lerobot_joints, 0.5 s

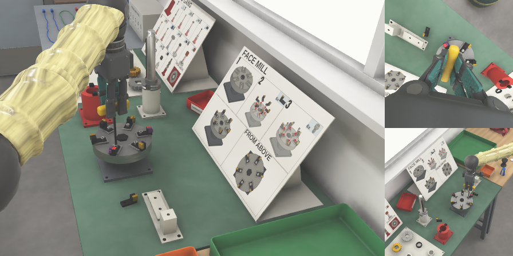R joints 114 33 83 94 111 95 -133, 750 -74 210, 0 0 -100, -23 97 0, 17. Torso joints 475. Camera 571 -915 700, 35 76 -54, 92 -39 5
{"j1.pos": 114.1, "j2.pos": 33.0, "j3.pos": 83.5, "j4.pos": 94.1, "j5.pos": 110.6, "j6.pos": 95.3, "j7.pos": -132.6, "grip.pos": 15, "t1.pos": 474.7}

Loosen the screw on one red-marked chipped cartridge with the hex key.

{"j1.pos": 117.1, "j2.pos": 32.5, "j3.pos": 79.9, "j4.pos": 94.0, "j5.pos": 112.5, "j6.pos": 93.6, "j7.pos": -96.3, "grip.pos": 0, "t1.pos": 475.1}
